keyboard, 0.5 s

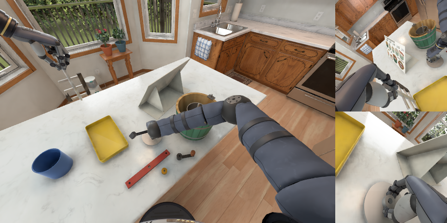R -94 637 390, 0 100 0, -29 0 96, 24, tips 15 25 124, 24 65 125, 6 64 125, -10 40 62, -21 39 56. L -411 236 451, 0 100 0, -77 0 -63, 1, tips 16 -37 124, 24 -51 126, 7 -56 125, -10 -43 56, -22 -42 51. Base. Head -2 48. Camera 664, 0 74 67, 100 0 0

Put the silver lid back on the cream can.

R> d15 r64 w3 q2 x15 thumb 0 1 0 middle 0 1 1 ring 0 1 -4 little -1 1 -3 L> x1
